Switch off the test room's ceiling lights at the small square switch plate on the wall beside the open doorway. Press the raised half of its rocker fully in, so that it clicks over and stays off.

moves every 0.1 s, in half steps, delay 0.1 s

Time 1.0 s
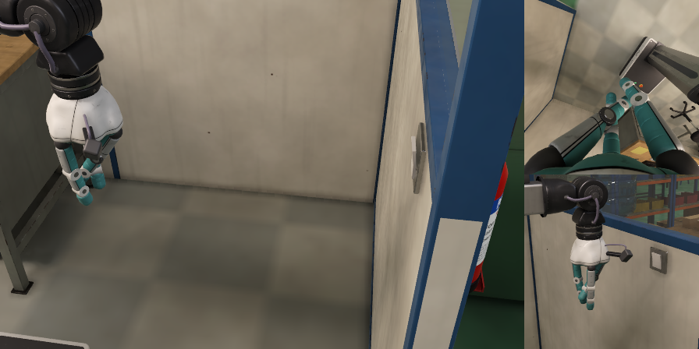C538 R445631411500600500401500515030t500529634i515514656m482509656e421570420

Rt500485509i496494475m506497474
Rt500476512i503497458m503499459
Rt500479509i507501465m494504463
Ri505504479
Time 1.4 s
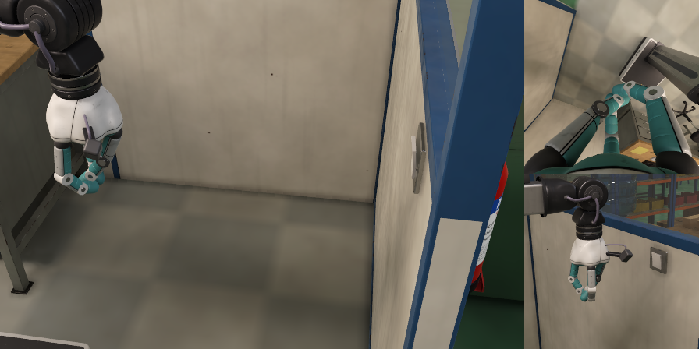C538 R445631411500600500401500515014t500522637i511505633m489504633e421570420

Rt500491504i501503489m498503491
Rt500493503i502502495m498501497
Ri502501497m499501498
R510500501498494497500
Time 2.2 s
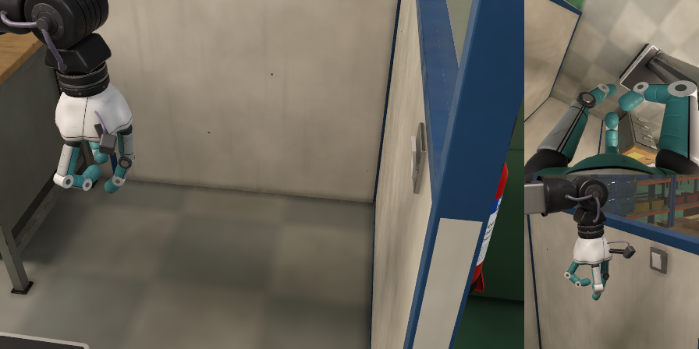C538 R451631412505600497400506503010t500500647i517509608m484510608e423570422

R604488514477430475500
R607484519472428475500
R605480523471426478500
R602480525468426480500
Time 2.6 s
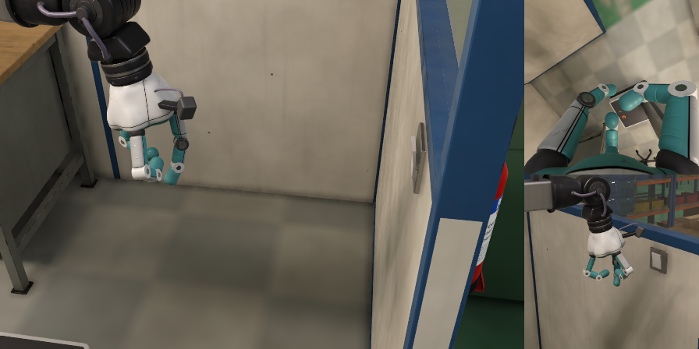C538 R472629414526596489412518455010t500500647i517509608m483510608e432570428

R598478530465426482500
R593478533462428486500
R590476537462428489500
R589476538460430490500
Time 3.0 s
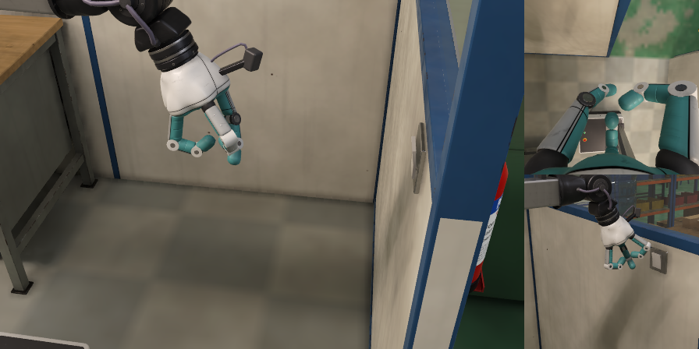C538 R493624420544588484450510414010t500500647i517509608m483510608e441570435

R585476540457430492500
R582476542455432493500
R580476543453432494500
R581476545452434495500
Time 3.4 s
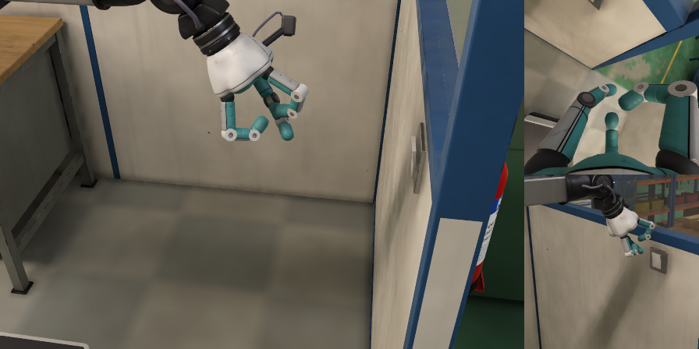C538 R511620428557581484497482402010t500500647i517509608m483510608e451570442

R581474548449436495500
R579474549448436493500
R576476548446438494500
R574478548447440496500
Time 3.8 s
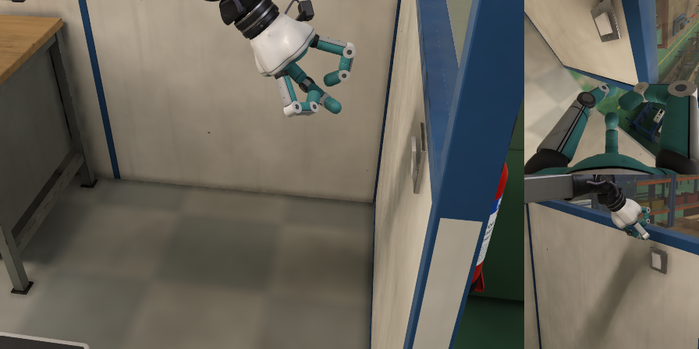C538 R528614438567573485538449423010t500500647i517509608m483510608e462570449

R569480548447444496500
R559484543451452498500
R545488537457460499500
R533494526468468502500
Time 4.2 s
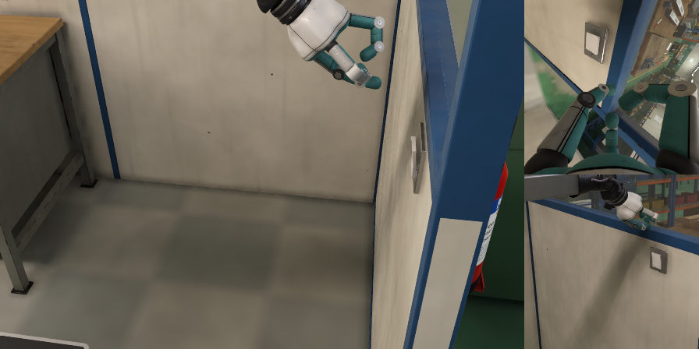C538 R543610448574566487559427466010t500500647i517509608m483510608e472570457

R521498518479478501500
R511498510488488500500
hold
R501500502
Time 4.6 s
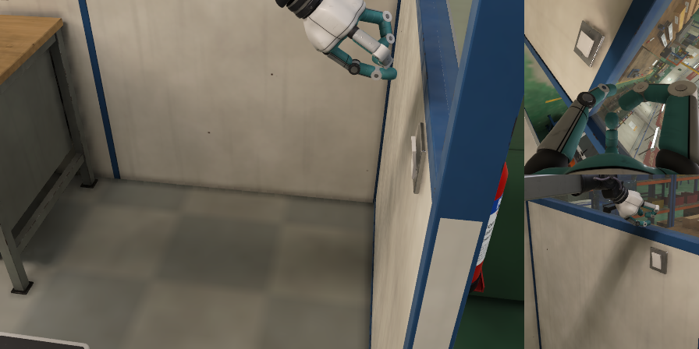C538 R548609452576564488563423490010t500500647i517509608m483510608e476570460

hold
hold
R498504501
R499514498e498514501
R500528500e500528500
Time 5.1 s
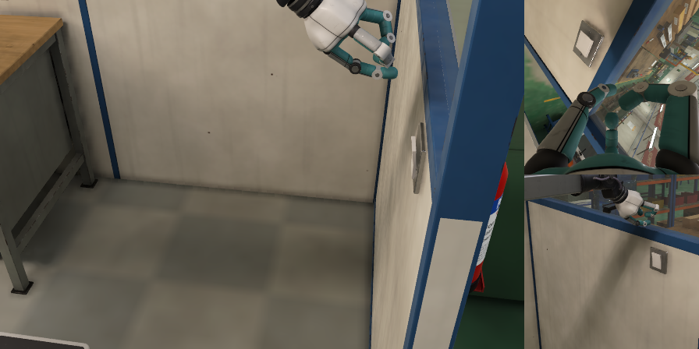C538 R548609453576564488563423490010t500500647i517509608m483510608e476570460

R500542500e503540501
R500554500e504546500
R500560500e507548500
R500558500e506546498
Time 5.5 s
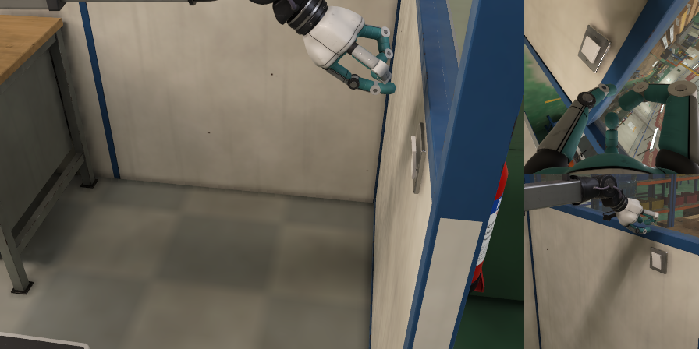C538 R548617453575565488564424490010t500500647i517509608m483510608e476577460

R500554500e503546501
R500552500e500546500
R500552500e500546500
R500552500e500546500
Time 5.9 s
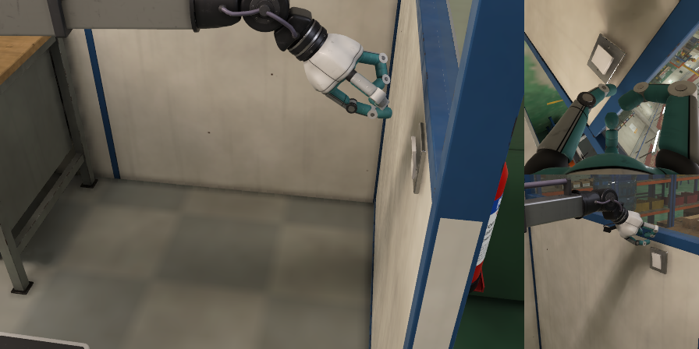C538 R548628453575565488565424490010t500500647i517509608m483510608e477588460

R500552500e500546500
R500552500e500546500
R500550500e500546500
R500540500e496546500
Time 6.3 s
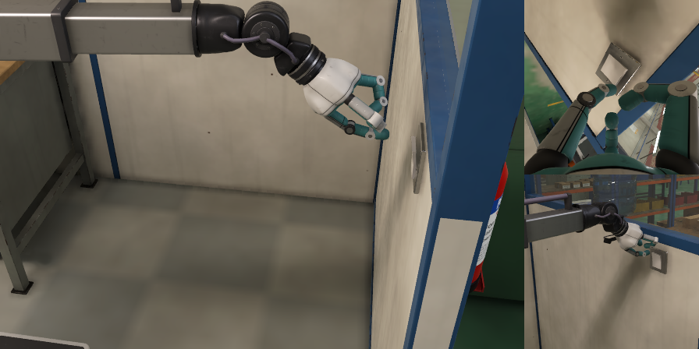C538 R548638453575565488565424490010t500500647i517509608m483510608e477598460

R498526501e496532500
R498512501
hold
hold
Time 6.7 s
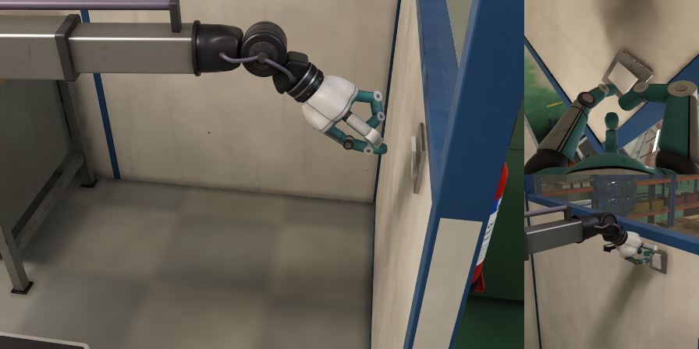C538 R548644453576564488563423490010t500500647i517509608m483510608e476604460

hold
R512500500
R523500499
R532500501
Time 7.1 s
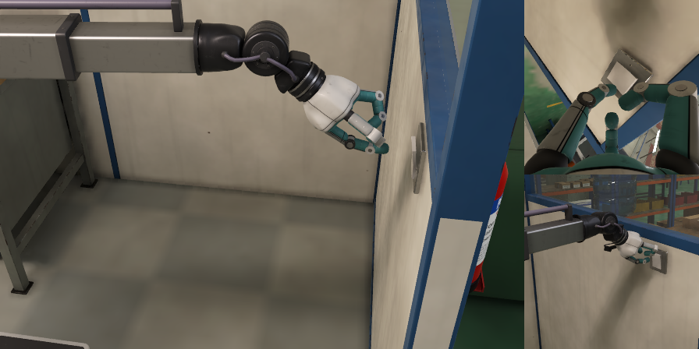C538 R549643453576564488563423490010t500500647i517509608m483510608e477604460

R532500501
R532498501
R529500500
R523500499
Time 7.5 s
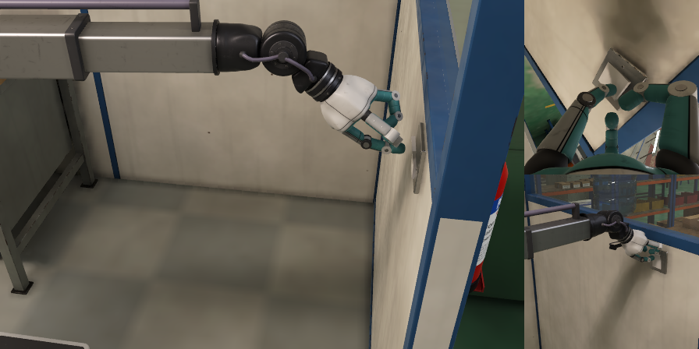C538 R556643453576564488563423490010t500500647i517509608m483510608e483604460

R516500499
R512498497
R515500497
R519500497
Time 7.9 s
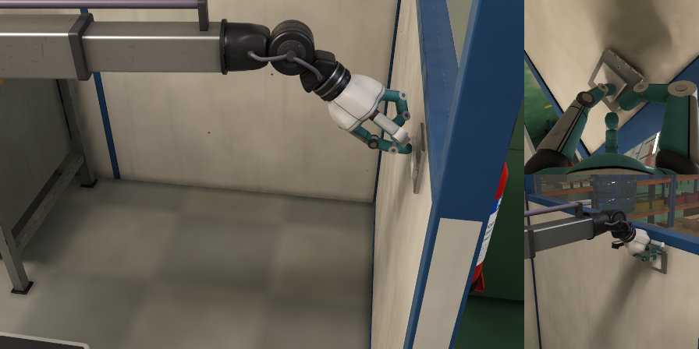C538 R558643453576564488563423490010t500499647i517509608m483510608e487604460

R522502498t500502499
R521500496
R524502496
hold
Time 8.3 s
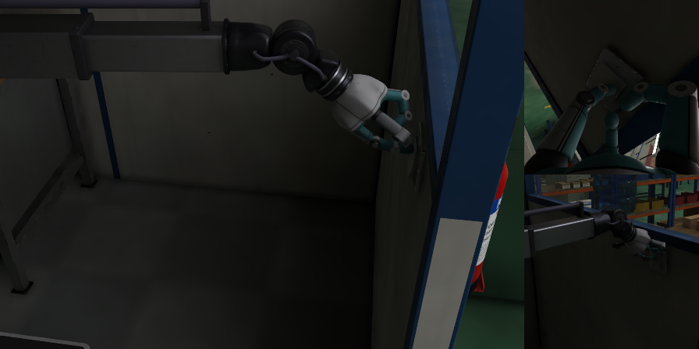C538 R559643453575565488564424490010t500499647i517509608m483510608e488604460

Rt500503499
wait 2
R513500499
R500502500
R474506505499500503500t500503500
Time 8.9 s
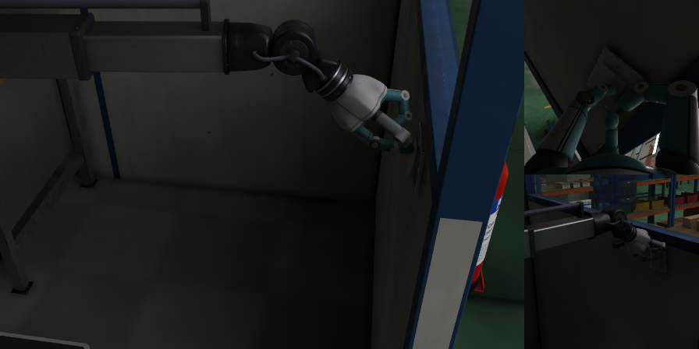C538 R559643453576564488564424490010t500500646i517509608m483510608e488604460

R443510508500500507500t500502500
R413520513503500515500t500499500
R402530513504500521500
R403534515505500523500
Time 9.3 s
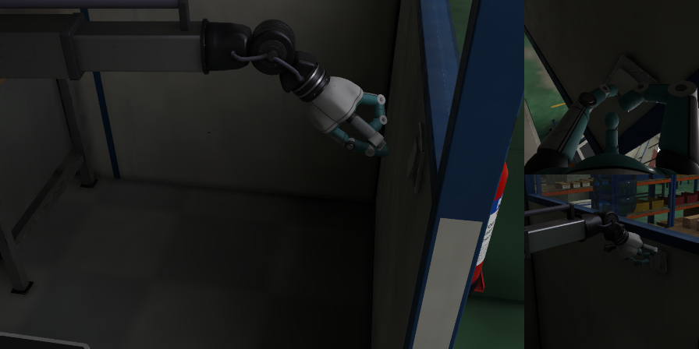C538 R546647454571570489569428489010t500501646i517509608m483510608e479604461

R409528514503500519500
R433518510501500513500
R458510505500500507500
R482504502
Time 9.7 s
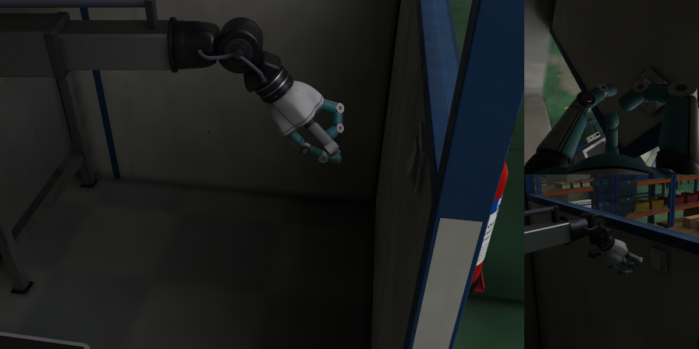C538 R530652457562578490577437488010t500500646i517509608m483510608e467604462

hold
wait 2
R500500500
Rt500499501m500500501
Rt500488505i503502511m497502511
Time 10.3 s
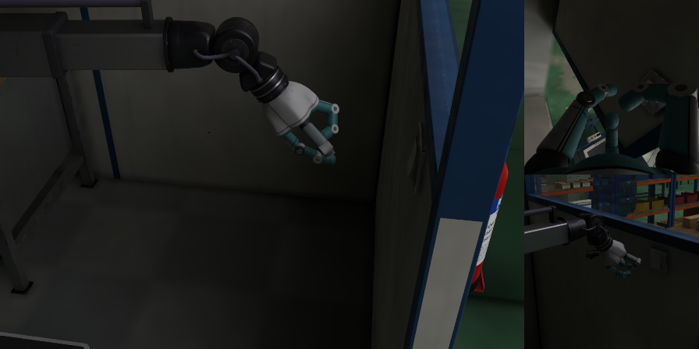C538 R528652457561578490577438488010t500500646i517509608m483510608e465604463

Rt500463509i517510531m483510531
Rt500442505i540523537m460523537
Rt500438497i548528525m452527525
Ri534520508m466519508
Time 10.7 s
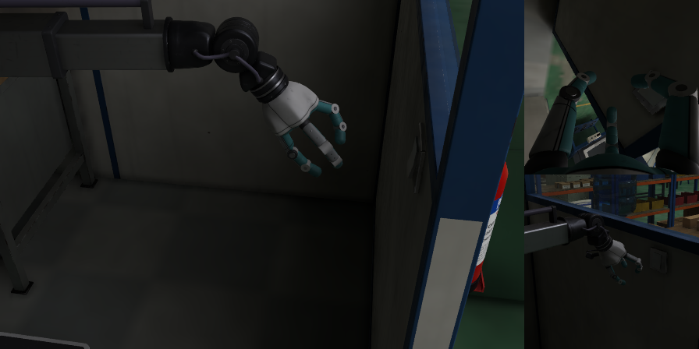C538 R528652457561578490577438488082t500453655i543525645m457525645e465604463

Rt500475493i519511499m481511499
hold
hold
Rt500498499
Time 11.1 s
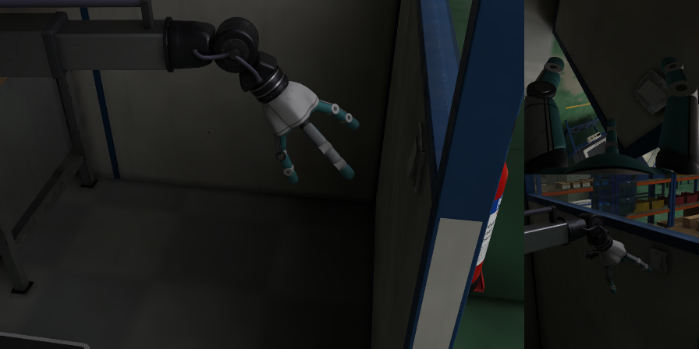C538 R528652457561578490577438488142t500419647i571541647m429541647e465604463

hold
hold
hold
hold
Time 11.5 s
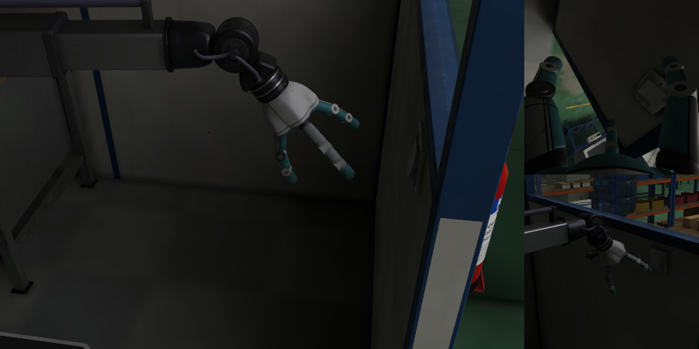C538 R528652457561578490577438488142t500418647i571541647m429541647e465604463

hold
hold
hold
hold
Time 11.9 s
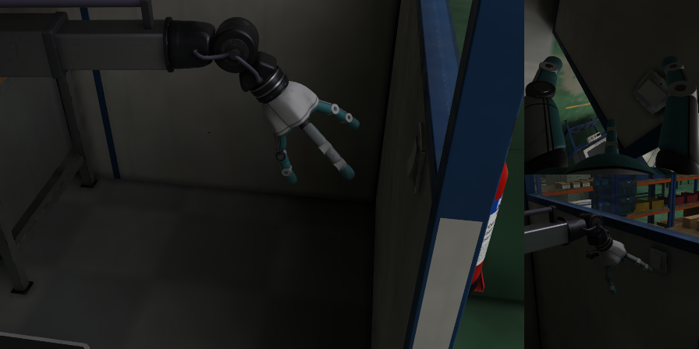C538 R528652457561578490577438488142t500418647i571541647m429541647e465604463

hold
hold
hold
hold
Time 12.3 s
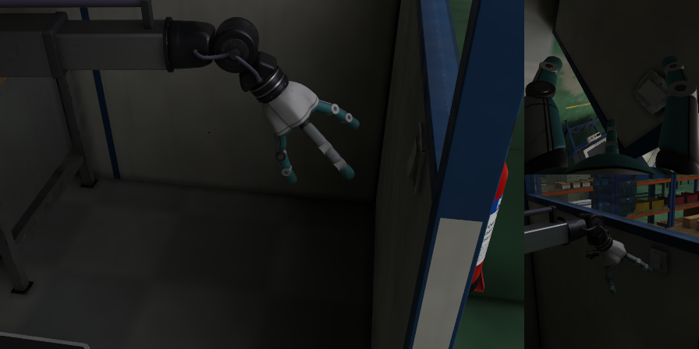C538 R528652457561578490577438488142t500418647i571541647m429541647e465604463

done
